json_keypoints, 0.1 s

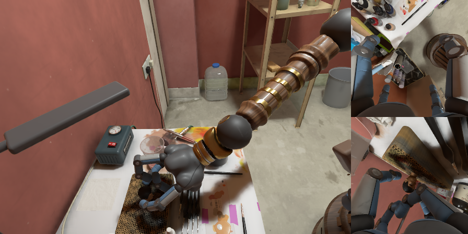R 972 -4 853, 84 17 -52, -7 98 21, 56, tips 0 -43 178, -26 0 113, 0 33 179, -34 0 132. L 624 273 1052, 0 0 -100, 0 -100 0, 195, tips 0 110 179, 110 0 179, 0 -110 179, -110 0 179. Camera 836 316 1355, 7 -78 -62, -99 1 -12
{"right": {"points": [871.5, -24.3, 914.7, 974.8, -40.7, 844.7, 969.4, 33.3, 860.4], "thumb": [0.0, -42.8, 177.8], "index": [-25.9, -0.1, 113.4], "middle": [0.1, 32.7, 178.6], "ring": [-34.4, 0.2, 132.5]}, "left": {"points": [623.9, 272.7, 1172.2, 623.5, 165.2, 1052.1, 623.8, 380.6, 1052.3], "thumb": [0.0, 109.7, 178.8], "index": [109.8, 0.0, 178.8], "middle": [0.0, -109.8, 178.8], "ring": [-109.8, 0.0, 178.8]}}

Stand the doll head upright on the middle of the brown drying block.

{"right": {"points": [856.2, -28.0, 929.9, 959.5, -44.4, 859.9, 954.1, 29.6, 875.6], "thumb": [0.0, -42.3, 177.5], "index": [-25.6, -0.2, 114.0], "middle": [0.5, 33.5, 178.7], "ring": [-34.2, 0.2, 132.3]}, "left": {"points": [623.8, 272.6, 1172.3, 623.5, 165.0, 1052.1, 623.7, 380.4, 1052.4]}}
